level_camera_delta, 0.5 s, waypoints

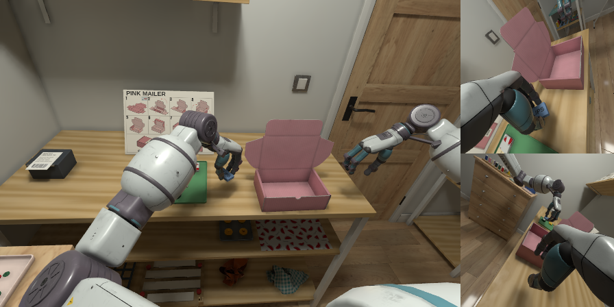R 506 498 663, -17 98 -1, -98 -17 -7, 50, tips 21 23 153, 30 93 155, 6 93 155. L 18 527 651, -3 100 4, -70 1 -71, 30, tips 21 -32 153, 30 -82 155, 6 -83 154. Base. Camera 649, 3 56 83, 100 -6 0

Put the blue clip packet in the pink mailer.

R500500500500500500501t500499500i500500500m500500500 L598493488502539502485t501488497i500509498m500504499 B500500500
